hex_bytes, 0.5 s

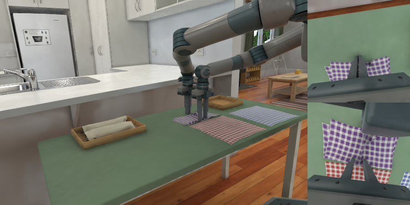R 260 397 1137, 1 100 0, 83 0 55, 32. L 194 396 1247, 0 100 0, 83 0 55, 3. Base. Camera 413, -1 25 97, 100 5 0

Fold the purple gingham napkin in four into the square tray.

80180584E82180C800CE9800800800800800800F2C800800800
